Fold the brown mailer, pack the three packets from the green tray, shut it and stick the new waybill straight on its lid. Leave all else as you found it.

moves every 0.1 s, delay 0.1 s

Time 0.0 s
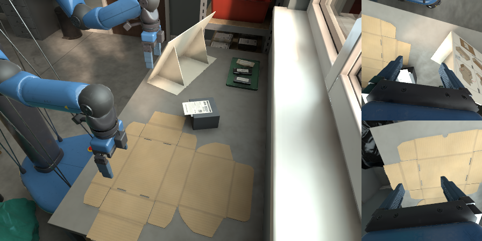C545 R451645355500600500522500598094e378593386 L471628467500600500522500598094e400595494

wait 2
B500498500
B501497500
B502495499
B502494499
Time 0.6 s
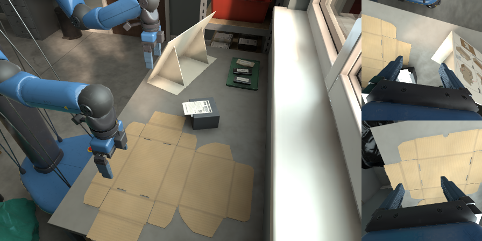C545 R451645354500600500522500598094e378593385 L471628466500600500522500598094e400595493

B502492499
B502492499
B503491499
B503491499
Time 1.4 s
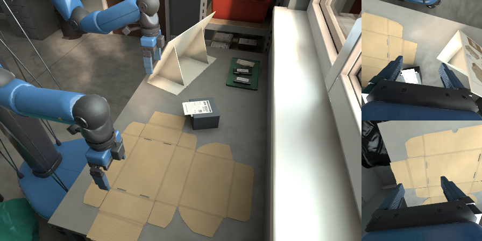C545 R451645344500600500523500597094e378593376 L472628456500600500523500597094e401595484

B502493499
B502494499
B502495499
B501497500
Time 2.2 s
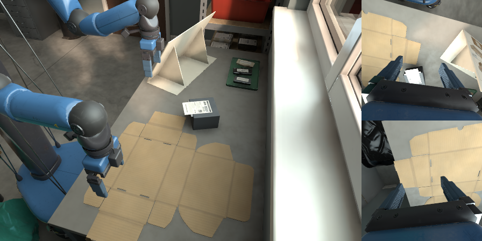C545 R451645341500600500523500597094e378593372 L472628452500600500523500597094e401595480

hold
hold
hold
hold
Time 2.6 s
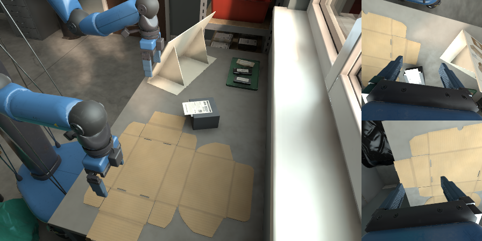C545 R451645341500600500523500597094e378593372 L472628452500600500523500597094e401595480

hold
hold
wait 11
B502501495
B506502482
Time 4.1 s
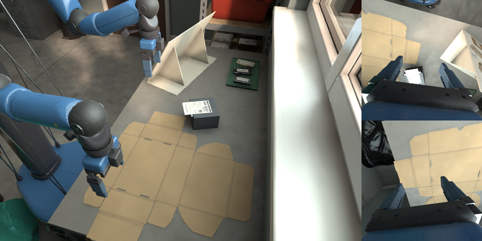C545 R451645341500600500523500597094e378593372 L472628452500600500523500597094e401595480

B512504465
B517506450
B520506443
B519506443
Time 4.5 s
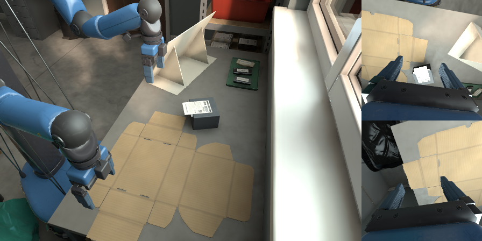C545 R442645327500600500535500594094e373593366 L477628435500600500535500594094e412595469

B516505451
B512504464
B506502482
hold
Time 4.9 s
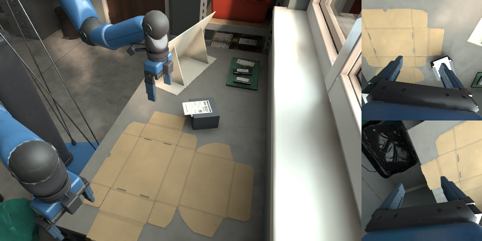C545 R433646312500600500547500588094e370593361 L481628415500600500547500588094e420595459

hold
hold
hold
hold
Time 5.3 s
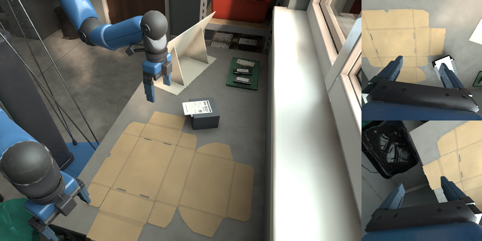C545 R432645313500600500547500588094e369593362 L480628415500600500547500588094e419595460

hold
R500503500e500503500 L500503500e500503500
R499509501e500510500 L499509501e500510500
R499517501e500517500 L499517501e500517500
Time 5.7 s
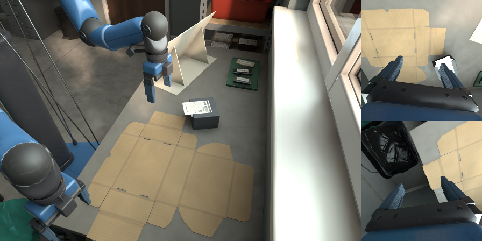C545 R432646312500600500547500588094e370594362 L481629415500600500547500588094e419595460

R500523500e500520500 L500523500e499521500
R501525499e500521500 L500525500e499521501
R501523499e500520500 L500523500e499521500
R500519500e500520500 L500519500e500520500
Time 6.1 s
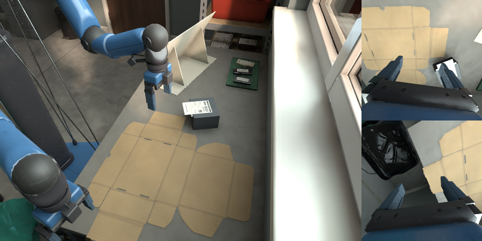C545 R432657312500600500547500588094e370604362 L481640415500600500547500588094e419606460

R499516501e500520500 L500516500e501519499
R499512501e500519500 L500512500e502518499
hold
hold
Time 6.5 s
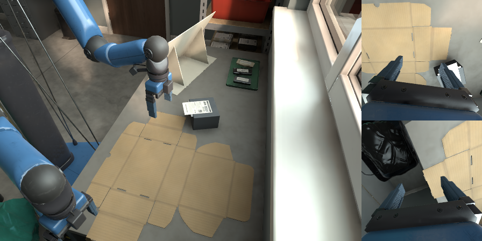C545 R432664312500600500547500588094e370612362 L481647415500600500547500588094e419613460

hold
hold
hold
R497505510499497497477 L488513511499497497477
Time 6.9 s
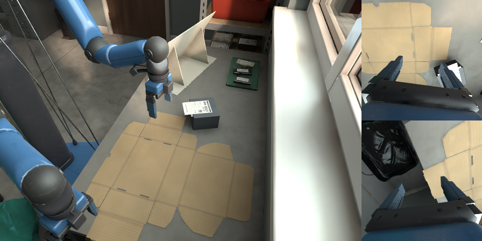C545 R432663312500600500547500588094e370611362 L481646415500600500547500588094e419613460

R494509520497494493460 L476526521497494493460
R493510525496493492460 L471530525497493492460
R493509525497493492460 L471529526497493492460
R493510524497493492460 L471530525497494492460
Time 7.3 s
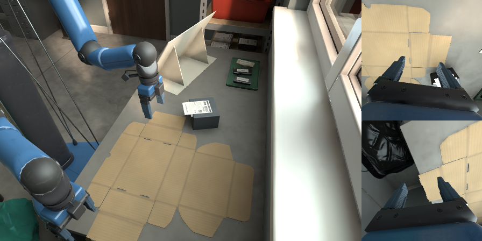C545 R430667321510599496539500592064e359619371 L471657424510599497539499592068e401622473

R494511524497494492460 L472530524497494492460
R494511524497494492460 L473529523497493492460
R494510522497494493472 L475527522497493493467
R496506513498496496500 L485516514498496496500
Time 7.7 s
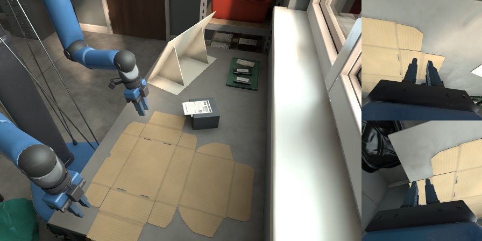C545 R427671330521598493531500595014e350623379 L460669433521598494531499595018e385626485

L495505505
R501501500
hold
hold
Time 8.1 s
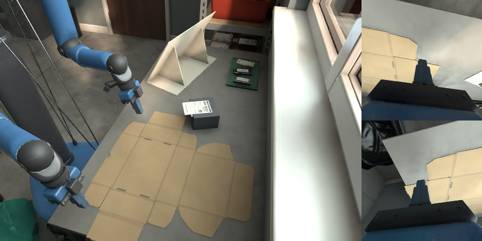C545 R426673334525597492528500596000e346624382 L456673437525597493527500596000e379626490

hold
hold
R499499501 L499500501
hold
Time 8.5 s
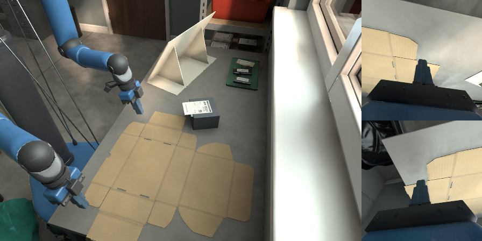C545 R426673334524597493528500596000e346624382 L456673437525597493527500596000e379626489

hold
hold
hold
R500510500500500499500 L500510499
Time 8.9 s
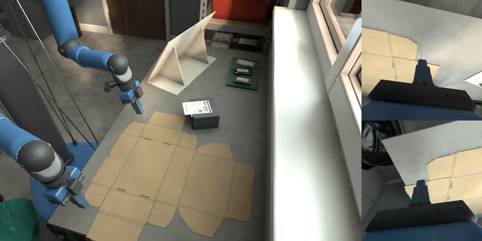C545 R426673334524597493528500596000e346624382 L456673437525597493528500596000e379626490

R501520501 L501520497
R501520501 L501520497
R502515501 L501515498
R501512501 L500511499499501500500
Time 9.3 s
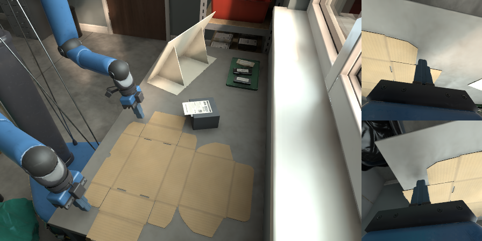C545 R427680334525597493528500596000e345624383 L456680436525597493527500596000e379626489

R500509502 L500509498
R501505505 L498505495
R502501508 L497501493
R501499507 L498499494500500500500
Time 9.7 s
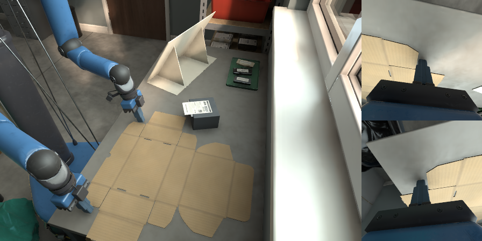C545 R427683335525596492528501596000e345624383 L456683435525597492528501596000e379626489

R501496503 L500496497
R501491502502499500500 L500491497
R501487503503499499500 L499486496497500500500
R501485505506500498500 L499483495494500501500
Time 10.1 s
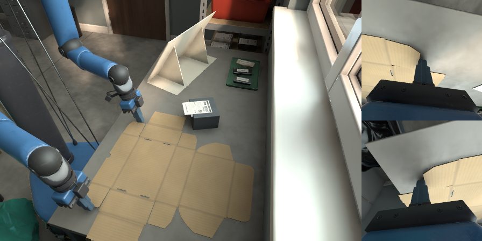C545 R427681336525597492528500596000e345624383 L456682434525597493528500596000e380626489

R500485506509500497500 L497484494492500503500
R492490504507501498500 L490490494494500502500
R482496501 L483497495497501501500
R477500500501501500500 L479499495
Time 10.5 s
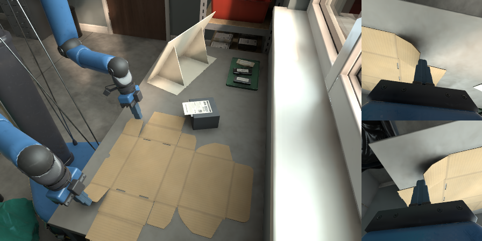C545 R426676337528596501528491596000e344624383 L454676432523596485528508596000e378626490

R476500500 L479499495499501500500
R477500499501501500500 L480500496
R479501499 L482501496499501500500
R481501499500501500500 L484500496
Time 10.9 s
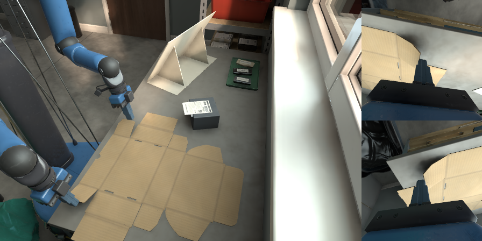C545 R416675336528596501529491595000e338625386 L445675430523596484529509595000e374625494

R483500500 L486500496500501501500
R485500500501501500500 L487500497500501501500
R488499501502501500500 L488499497498501501500
R494494504505500499500 L492494494495501502500
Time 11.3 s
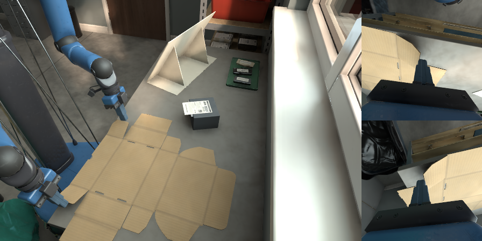C545 R409675336528596500531491595000e333626390 L439675429522596484531508595000e372625497

R500489508508500498500 L495488491492500503500
R503487511510500497500 L496487489490500503500
R504489511510500497500 L496488489490500503500
R502494508506500498500 L497493492494500502500
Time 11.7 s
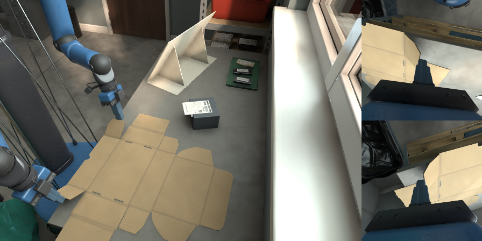C545 R408671338531595509531481593000e334626389 L437671426519595474531519593000e371624499

R501498503
hold
hold
R496502488506500498500 L503503511494500502500
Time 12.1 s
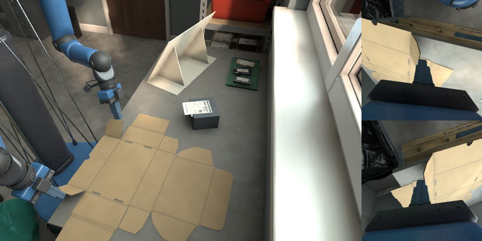C545 R408669340532594514530476592000e334626389 L436669425518594470531524592000e370624499

R493506476512499496500 L507506522489500504500
R493513476513500496500 L507513521487499504500
R495521484512500496500 L505521514487500504500
R498522493511500496500 L502522507489500503500
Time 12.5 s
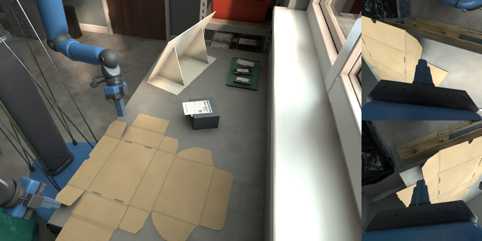C545 R406674332537588529528460587000e339624379 L438674432512588455528540587000e361623498

R500517501509500497500 L500518499492500502500
R503508511 L496509489495500502500
R506498519502500500500 L494498482
R507485522505500499500 L493484480496500501500
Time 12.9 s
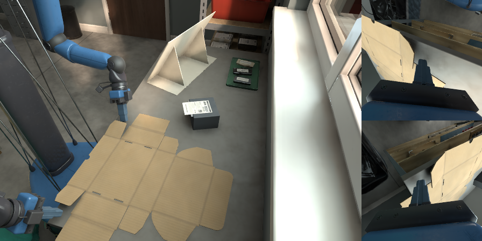C545 R406680334540583539526449582000e339624379 L438680430509583445527551582000e362623498

R507474522507500497500 L492474479492500502500
R508475525505500498500 L491475475494500502500
R510481529 L490481470
R511489533 L490489468
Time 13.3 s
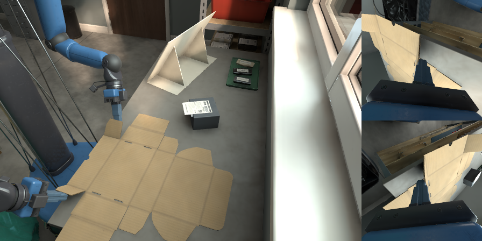C545 R409671343542579544525443578000e338625382 L435671421508579440526557578000e363623499

R511498534 L489498467
R510508532501500499500 L490508468
R509516529 L490515471
R507520523 L492518477
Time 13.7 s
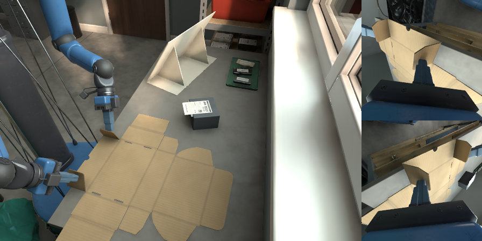C545 R415671359542579545525443578000e333626390 L430671405508579439526557578000e372624499

R505520516 L495519484
R503517510 L497517490
R502513506 L498514495
R501507503 L499508498
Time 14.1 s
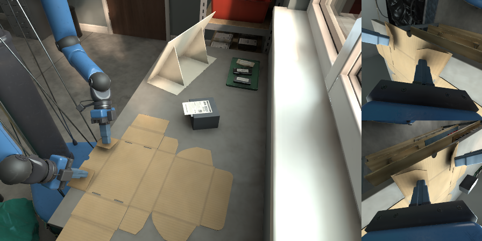C545 R417679365542579545525442578000e332626391 L427679398508579439526557578000e374625497

hold
hold
hold
hold
R500499499 L500499501
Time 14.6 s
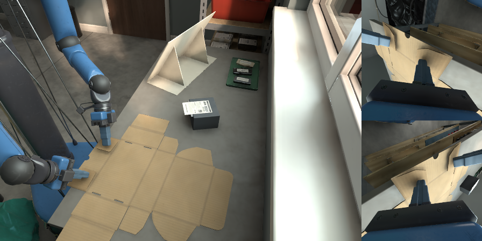C545 R417680365543579545525443578000e332626391 L427680398508579439526557578000e374625497

R496484489 L503484511
R492469476 L508469524
R488471464 L512471536
R489482457499500501500 L517482542501500500500
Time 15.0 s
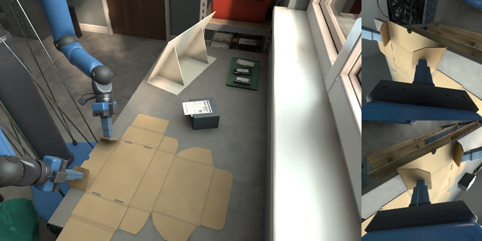C545 R414670356543579545525442578000e334626388 L431670408508579439526557578000e369624500

R507492456494500503500 L531491532506500498500
R527497457488500504500 L546497518512500496500
R538500460486500505500 L554501508515500495500
R541502464486500505500 L555503505515500495500
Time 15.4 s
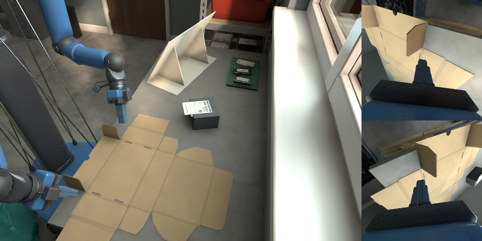C545 R422668337538586533527455585000e346623376 L448668417511586451528544585000e376625491

R541504468484500505500 L554503502515500495500
R541504471483500505500 L552504500516499495500
R543505472484500505500 L551505497516499495500
R545506472484501505500 L552505495516500494500
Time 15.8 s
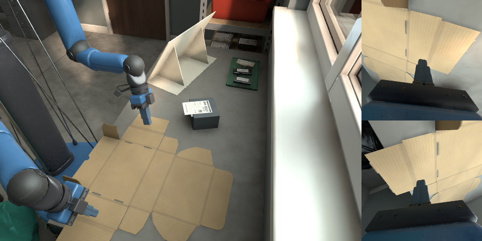C545 R439670325532594514529476593000e357619369 L469670418517594470530524592000e391625481

R546506472484501505500 L553506495515500494500
R542505474485500504500 L549505496514500495500
R525503485491500502500 L529502498509500497500
R508500496 L509499499
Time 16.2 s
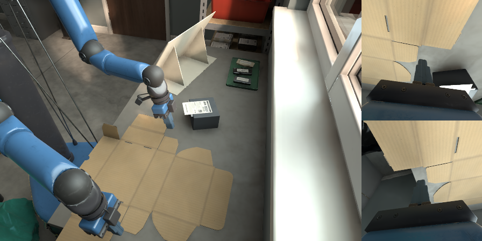C545 R458673314525597493531499595000e377607362 L492673415524597492531500595000e412618466

R499499500
hold
hold
hold
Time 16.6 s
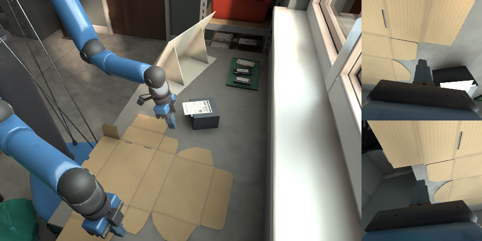C545 R458673314525596493531499595000e377607362 L491672416525597492531500595000e412618466

L501502499
R501501500 L501502499
R501500500 L500501500
hold
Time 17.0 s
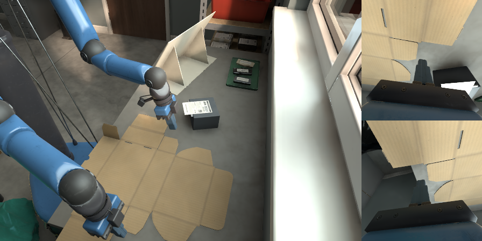C545 R459673313525596493531499595000e377607362 L492673415525597492531500595000e412618466

hold
hold
R500511501 L499510499
R501520501 L498520498
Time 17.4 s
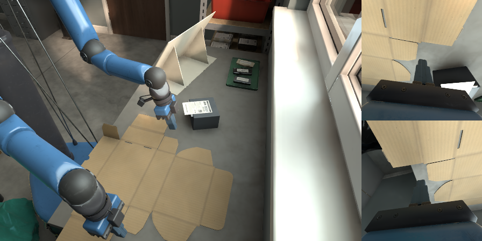C545 R459675314525596493531499595000e378606361 L492675415525597492531500595000e412618466

R501520501 L498520498
R501515501499499500500 L499515498500499500500
R500511501 L500512499
R500508501500500500500 L499509499
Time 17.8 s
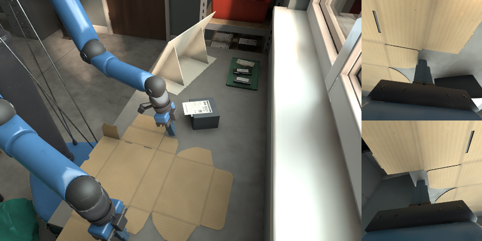C545 R459682314525596492530500595000e379605361 L491683414525597492530500595000e412618465

R501505504 L498504496
R503502508 L497502492
R502500507 L498500493
R501498503 L499497495
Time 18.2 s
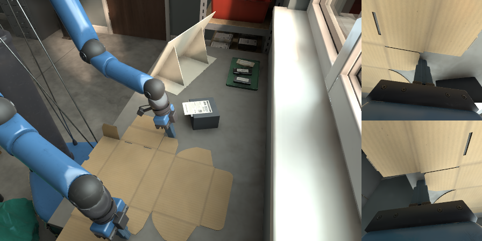C545 R460683316525596492530500595000e380605361 L490683413525597493530500595000e412617465

R502492502501500500500 L499492496
R501486504503500499500 L498486496497500500500
R502481507507500496500 L497480493491500501500
R503477511512500492500 L496476490486500501500
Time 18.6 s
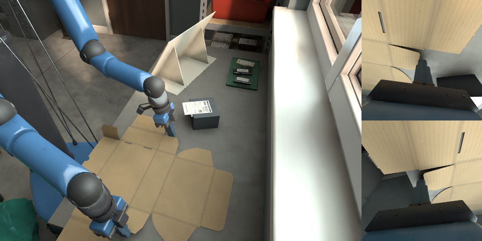C545 R460678316527596496530496595000e378606362 L490678412524596488530505595000e411618466

R504477515513501489500 L495477486483500498500
R503481514512501487500 L495480486482499496500
R498491499512502486500 L499490501482498496500
R493502482512503486500 L505501518483497495500
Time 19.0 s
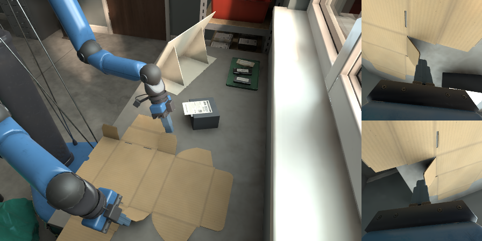C545 R461670319545589512529473592000e371610361 L489670409529589464529527592000e405622473

R493512479511503486500 L507512521483497495500
R495519484510503487500 L505520516484497496500
R497521493509502492500 L502521508487497499500
R500517501508501496500 L500517499491499501500
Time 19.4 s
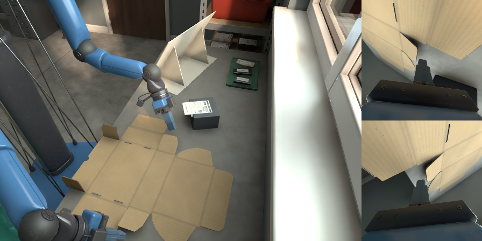C545 R458677313560577523526454585000e370607353 L491677416535577447527546584000e398624480

R503509511505500498500 L496509490495500501500
R506499518502500499500 L494499482497500501500
R507484521505500499500 L492485479495500502500
R506474524508500498500 L492474478493500502500
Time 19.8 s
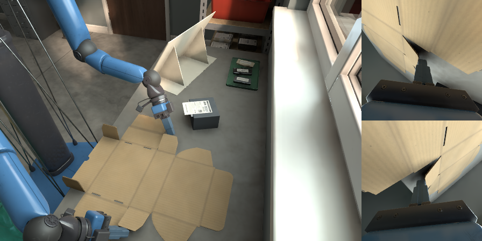C545 R460678318562574527526448582000e370607354 L490678411534574442526552581000e398624479

R508475527506500498500 L491475474495501502500
R509481529 L490480470
R511490532 L489489468499500500500
R511499534 L490498467
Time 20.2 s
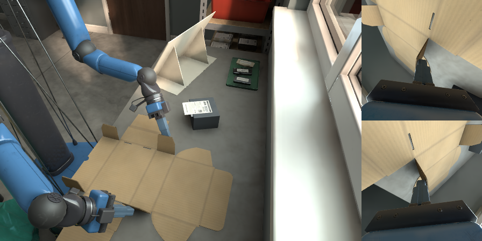C545 R464669330563571532525443578000e367612361 L486669398533571438525557578000e398624477

R510508533 L490508468
R509515529 L490515471
R507519523 L492519477
R505519516 L495519484
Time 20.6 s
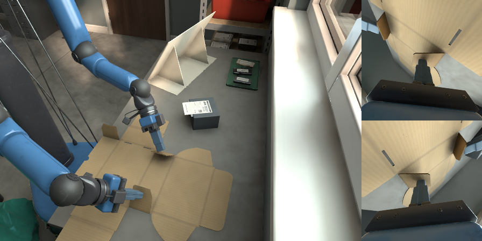C545 R468673344563571532525442578000e366615368 L481673385533571437525557578000e400623472

R503517510 L497517490
R502513506 L498513494
R501507503 L498507498
hold
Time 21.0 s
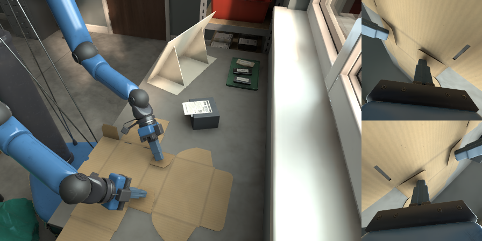C545 R469679347563570532525442578000e367615369 L480679381533570437525557578000e402622469

L499504499
hold
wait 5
R500500500 L500500502
R497485490 L503485511
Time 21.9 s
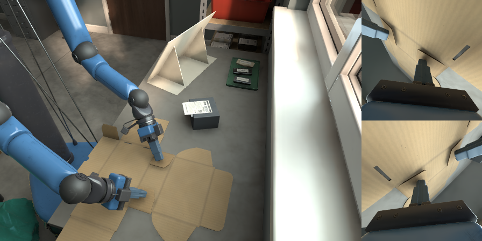C545 R469679347563570532525442578000e367615369 L480679381533570437525558578000e402622469

R493470476 L508470524
R488470464 L511471537
R485481460 L510481543501501501500
R485492474498498504500 L496492536507502503500
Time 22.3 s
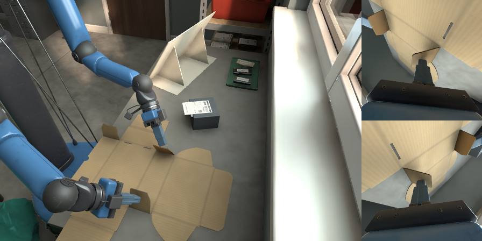C545 R466669335563570532525442578000e366614366 L484669393532571437525557578000e399623474

R486499493495497508500 L480498527512504504500
R487501502494497509500 L472500523514505505500
R486501504495497509500 L468500522515506506500
R485501504495497510500 L463500521513505505500
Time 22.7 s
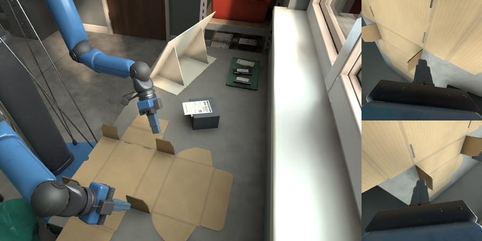C545 R459668332554579530527451582000e366614364 L475668405524583449527545585000e395624479

R485501503495496510500 L457502520511503504500
R486501503495496509500 L453503517509502503500
R486501503495497509510 L452503515507501502500
R486502503494497509506 L453504515505501501500
